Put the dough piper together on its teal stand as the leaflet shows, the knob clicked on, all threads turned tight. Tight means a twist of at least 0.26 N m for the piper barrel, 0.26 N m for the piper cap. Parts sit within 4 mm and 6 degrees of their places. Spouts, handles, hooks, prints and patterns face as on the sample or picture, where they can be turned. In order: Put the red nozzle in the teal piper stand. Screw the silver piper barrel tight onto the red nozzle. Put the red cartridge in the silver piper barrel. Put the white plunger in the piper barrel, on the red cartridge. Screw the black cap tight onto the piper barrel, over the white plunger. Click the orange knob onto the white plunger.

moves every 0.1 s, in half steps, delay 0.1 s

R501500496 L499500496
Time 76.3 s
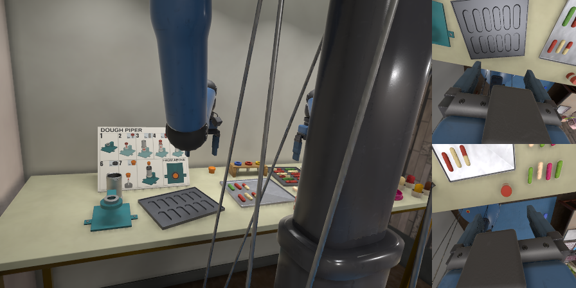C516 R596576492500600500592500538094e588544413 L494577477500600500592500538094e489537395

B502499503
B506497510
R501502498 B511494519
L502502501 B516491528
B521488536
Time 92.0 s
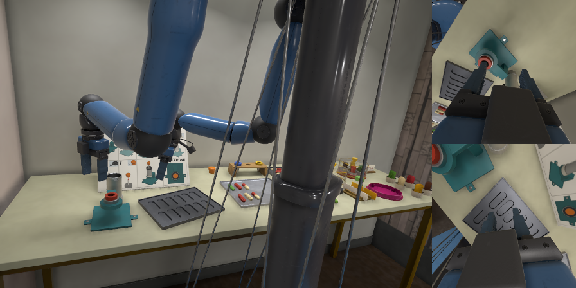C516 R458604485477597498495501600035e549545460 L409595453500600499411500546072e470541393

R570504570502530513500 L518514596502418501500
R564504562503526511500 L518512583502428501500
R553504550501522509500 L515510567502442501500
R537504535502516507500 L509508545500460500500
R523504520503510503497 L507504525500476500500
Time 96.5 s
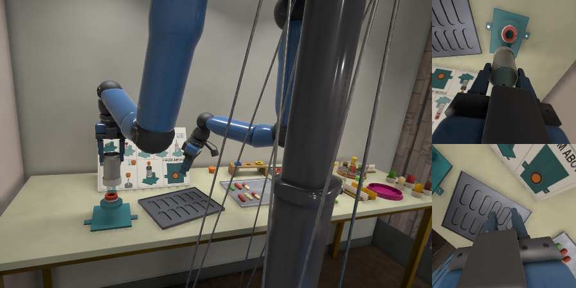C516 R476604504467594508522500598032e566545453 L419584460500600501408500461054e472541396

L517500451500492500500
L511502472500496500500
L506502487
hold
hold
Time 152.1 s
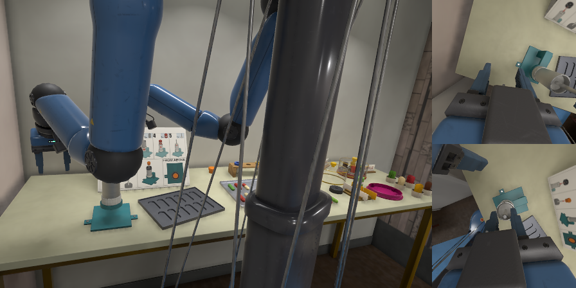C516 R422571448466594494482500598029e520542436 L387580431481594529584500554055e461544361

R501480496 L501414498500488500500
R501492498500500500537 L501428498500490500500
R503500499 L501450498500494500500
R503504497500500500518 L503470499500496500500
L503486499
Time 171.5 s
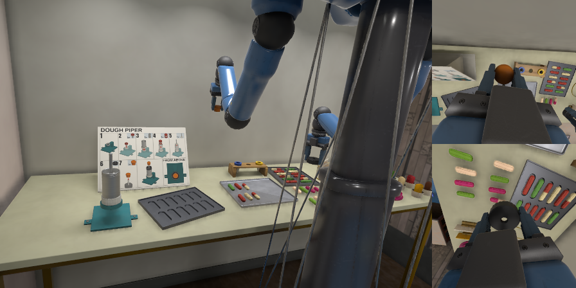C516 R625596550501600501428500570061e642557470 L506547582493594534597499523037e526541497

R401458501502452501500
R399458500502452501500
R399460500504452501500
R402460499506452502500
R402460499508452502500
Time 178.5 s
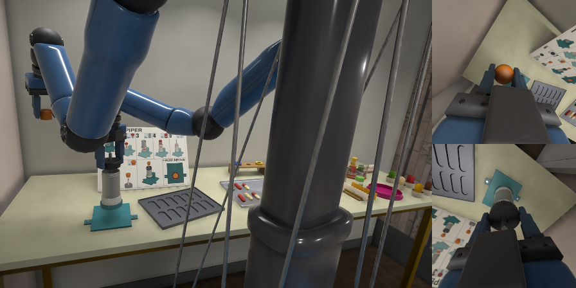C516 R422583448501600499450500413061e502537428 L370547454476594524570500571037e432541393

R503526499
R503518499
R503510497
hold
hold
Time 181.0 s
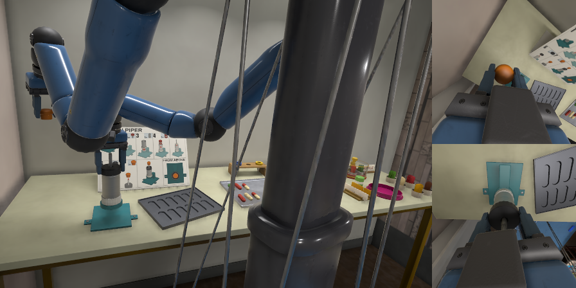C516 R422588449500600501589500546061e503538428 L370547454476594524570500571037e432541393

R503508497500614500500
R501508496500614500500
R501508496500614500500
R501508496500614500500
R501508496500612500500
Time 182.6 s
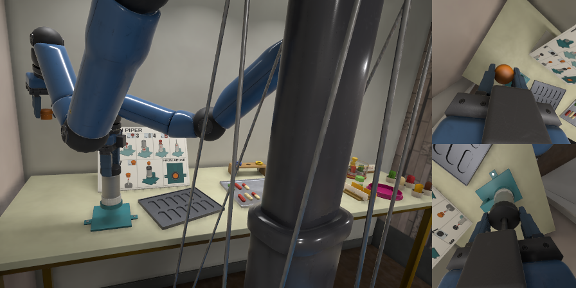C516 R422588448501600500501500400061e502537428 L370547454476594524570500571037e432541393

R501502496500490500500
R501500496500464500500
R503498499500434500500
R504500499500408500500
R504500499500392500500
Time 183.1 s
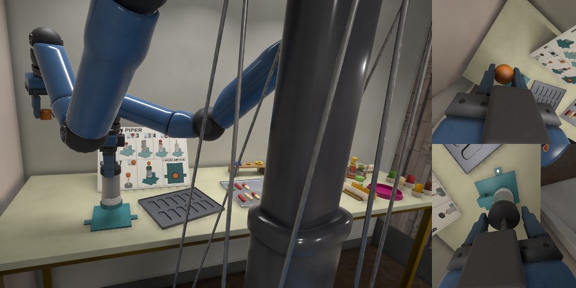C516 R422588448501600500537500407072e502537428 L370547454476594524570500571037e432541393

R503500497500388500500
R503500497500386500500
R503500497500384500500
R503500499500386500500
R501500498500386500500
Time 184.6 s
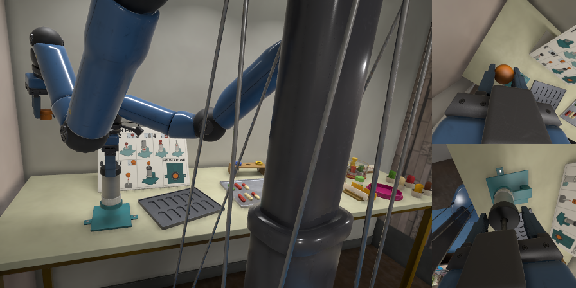C516 R422588448500600500454500589072e503538428 L370547454476594524570500571037e432541393

R503500497500386500500
R503500497499386502500
R503500497499386502500
R505502497500386500500
R503500497502386501500
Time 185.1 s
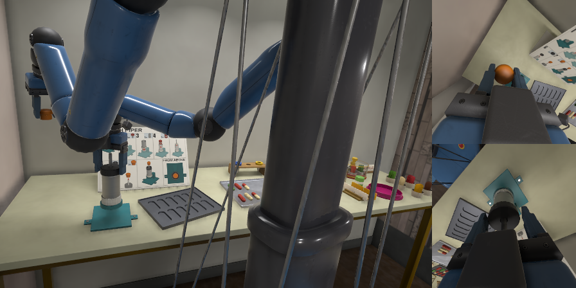C516 R422588448500600499400500501072e503538428 L370547454476594524570500571037e432541393

R503500497502384501500
R503500497500388500483
R503500497500400500500
R503500499500418500500
R504502499500456500500
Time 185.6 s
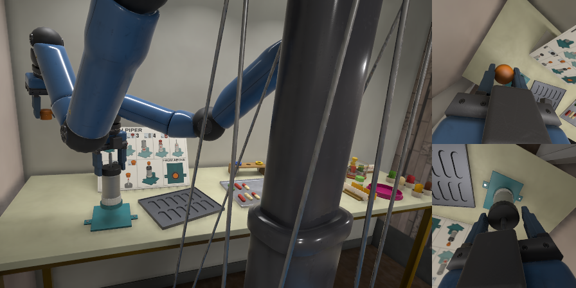C516 R422588448501600500446500416066e502537428 L370547454476594524570500571037e432541393

R503500497500494500500
R503500497500534500500
R503500497500566500494
R501500496500592500500
R501500496500606500500
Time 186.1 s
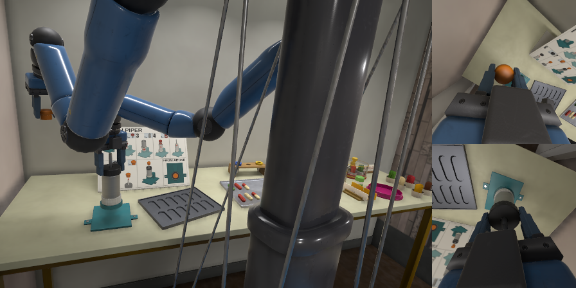C516 R422588449501600499428500430061e502537428 L370547454476594524570500571037e432541393

R501500496500612500500
R501500496500612500500
R501500496500612500500
R501500496500614500500
R501500496500614500500
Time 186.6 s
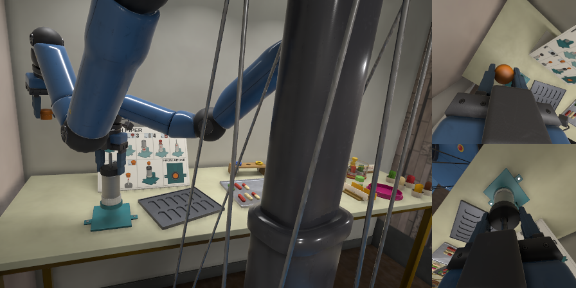C516 R422588449500600499404500529061e503538428 L370547454476594524570500571037e432541393

R501500496500614500500
R501500496500614500500
R501500496500612500500
R501500496500612500500
R501500498500614500500
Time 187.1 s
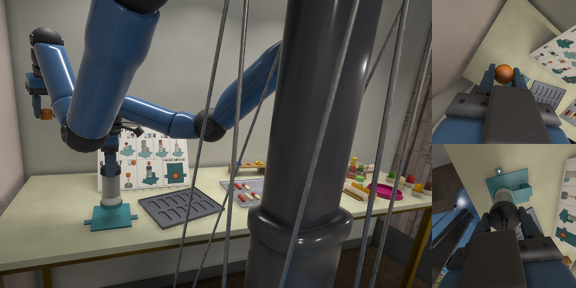C516 R422588448499600500480500598061e503538428 L370547454476594524570500571037e432541393

R501500498500614500500
R501500498500614500500
R501500498500614500500
R501500498500612500500
R501500498500612500500
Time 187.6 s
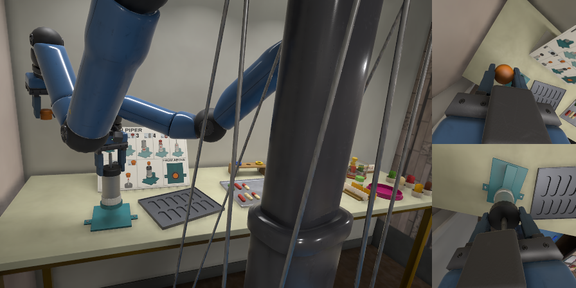C516 R422589448499600501577500564061e503538427 L370547454476594524570500571037e432541393

R501500498500614500500
R501500498500614500500
R501500498500614500500
R503500499500614500500
R503500499500612500500
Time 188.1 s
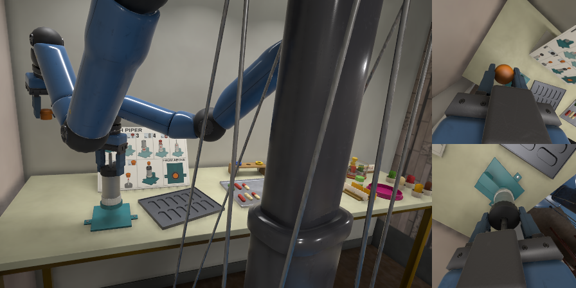C516 R422589448500600501593500463061e503538427 L370547454476594524570500571037e432541393

R503500497500612500500
R503500497500612500500
R503500497500600500500
R503500497500582500500
R503500497500554500500
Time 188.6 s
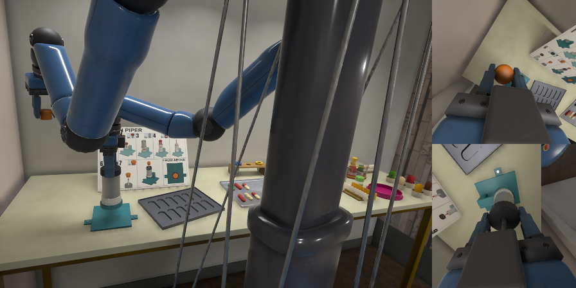C516 R422589448501600500520500402061e502538428 L370547454476594524570500571037e432541393

R503500497500528500500
hold
hold
R503500497500500500511
hold
R503500497500498500500
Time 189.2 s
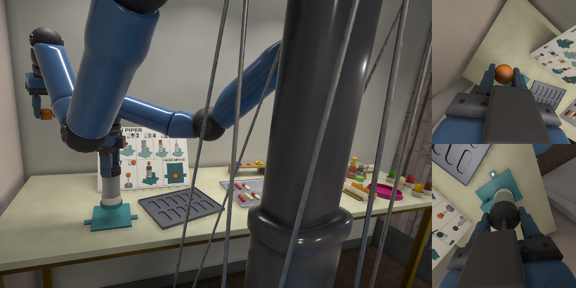C516 R422589448501600500500500400061e502537428 L370547454476594524570500571037e432541393

R503500497500490500500
R503500497500462500500
R503502497500432500500
R503502499500408500500
R503500499500394500500
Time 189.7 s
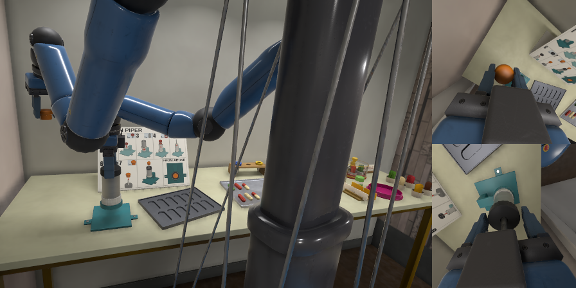C516 R422589448501600500536500407072e502537428 L370547454476594524570500571037e432541393

R503498499500388500500
R503500497500386500500
R503502497500384500500
R503500497500384500500
R503500497500386500500
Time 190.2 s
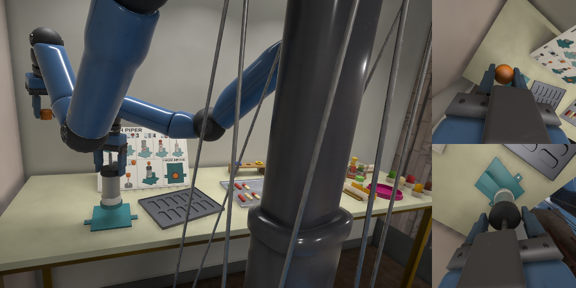C516 R422589448500600501599500487072e503538427 L370547454476594524570500571037e432541393

R503500497500386500500
R503500499500386500500
R503500499500386500500
R503500497500386500500
R503500497500386500500
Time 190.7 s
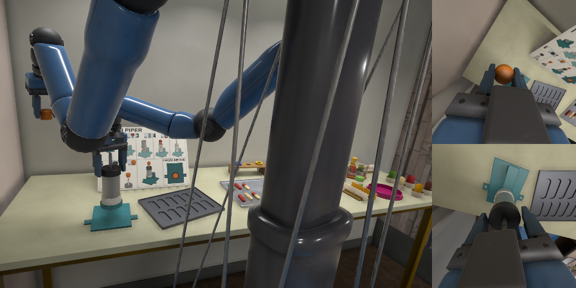C516 R422589449499600500558500582072e503538428 L370547454476594524570500571037e432541393

R503500497500384500500
R503500497500384500500
R503500497500386500500
R503500497500386500500
R503500497500386500500
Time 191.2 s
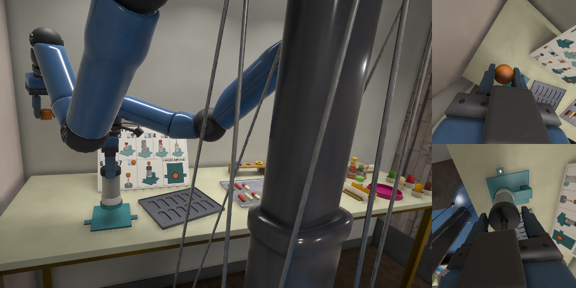C516 R422589448500600499454500589072e503538428 L370547454476594524570500571037e432541393

R503500497502386501500
R503500497502386501500
R503500497500384500500
R503500499500384500500
R504500499500386500500
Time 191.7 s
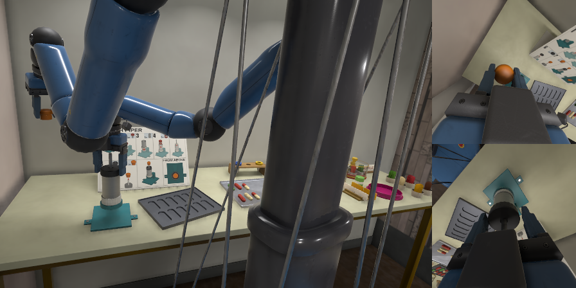C516 R422589448500600499400500501072e503538428 L370547454476594524570500571037e432541393

R505500497500386500500
R503500497500388500484
R503500497500400500500
R503500497500418500500
R503500497500454500500
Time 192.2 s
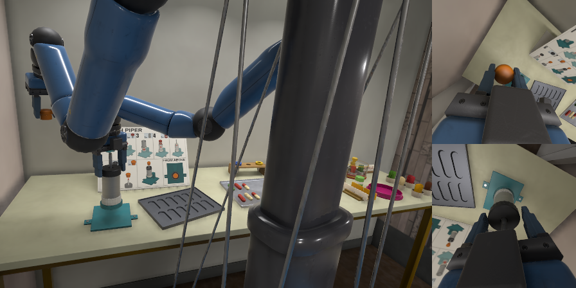C516 R422589448501600500446500416072e502537428 L370547454476594524570500571037e432541393

R503500497500494500500
R501500496499534502500
R501500496500566500500
R501500496500592500494
R501500496499608502500
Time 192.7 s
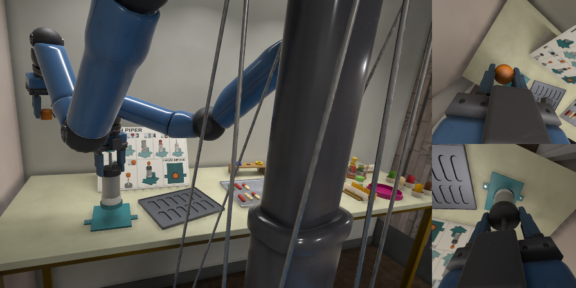C516 R422589448501600499429500430061e502537428 L370547454476594524570500571037e432541393

R501500496500612500500
R501500496500612500500
R501500496502614501500
R501500496502614501500
R501500496502612501500
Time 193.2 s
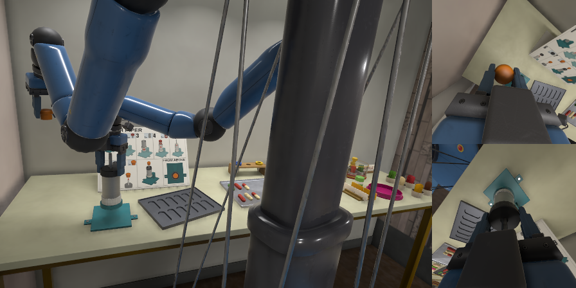C516 R422589448500600499404500529061e503538428 L370547454476594524570500571037e432541393

R501500496502614501500
R501500496500614500500
R501500496500612500500
R501500496502612501500
R501500498500614500500
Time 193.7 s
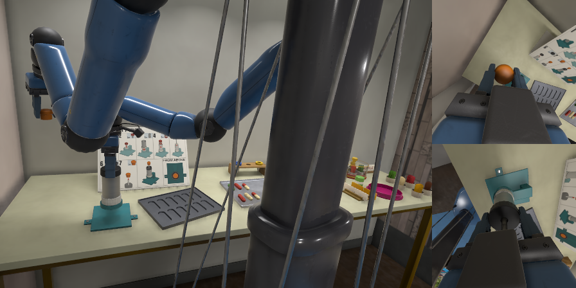C516 R422589448499600500479500598061e503538428 L370547454476594524570500571037e432541393

R501500498501614498500
R501500498501614498500
R501500498500614500500
R501500498500612500500
R501500496501614498500
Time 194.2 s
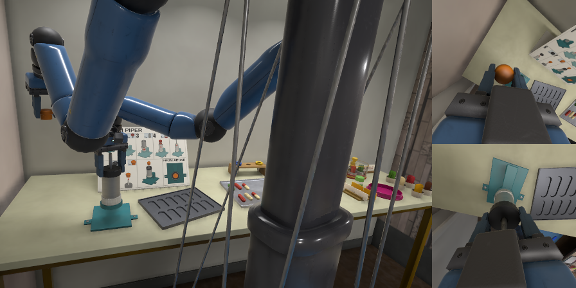C516 R422589448499600501576500565061e503538427 L370547454476594524570500571037e432541393

R501500496500614500500
R501500496500612500500
R503500497500612500500
R503500497500614500500
R503500497498614499500
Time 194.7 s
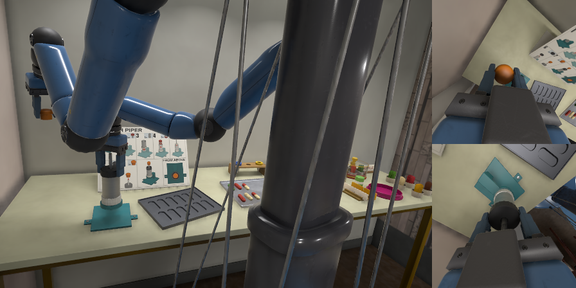C516 R422590448500600501593500464061e503538427 L370547454476594524570500571037e432541393

R501500496498614499500
R501500496500612500500
R501500496500600500500
R503500497500592500500
R507500498500566500500
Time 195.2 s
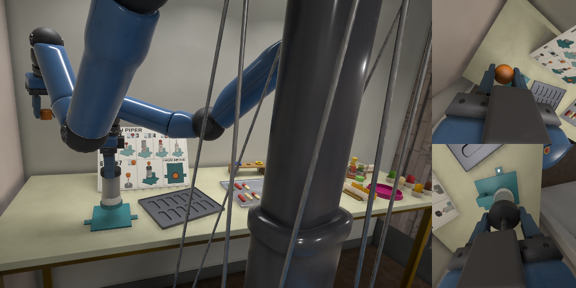C516 R422590448501600500525500403062e502537427 L370547454476594524570500571037e432541393

R507500498500540500500
hold
R506500495500514500500
R505500497500512500504
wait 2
R505500497500510500500
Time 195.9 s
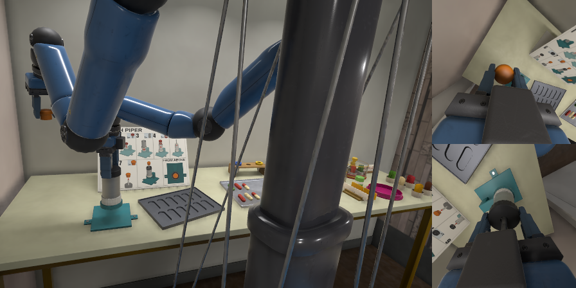C516 R422590448501600500505500400062e502537428 L370547454476594524570500571037e432541393

hold
hold
hold
R505500497500510500516
hold
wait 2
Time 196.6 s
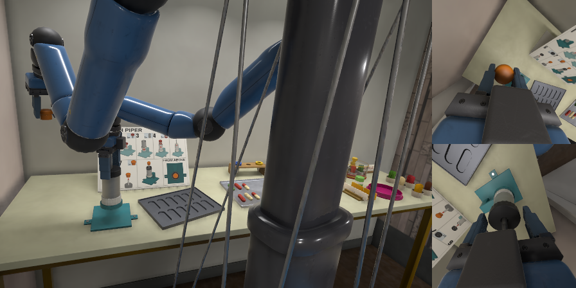C516 R422590449501600500501500400078e502537428 L370547454476594524570500571037e432541393

hold
hold
R503500497
R503498497
R503488497
R503474497
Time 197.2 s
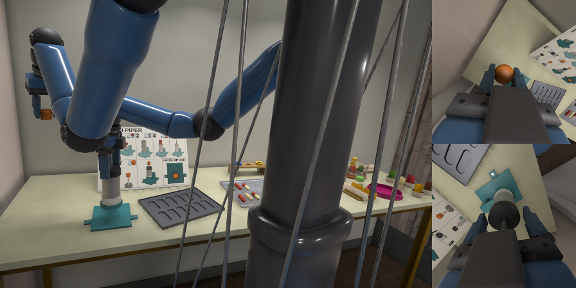C516 R422589448501600500500500400078e502537428 L370547454476594524570500571037e432541393

R503452497
R503432497
R503420499500498500500
R506424500500494500500
R517446505501482503500
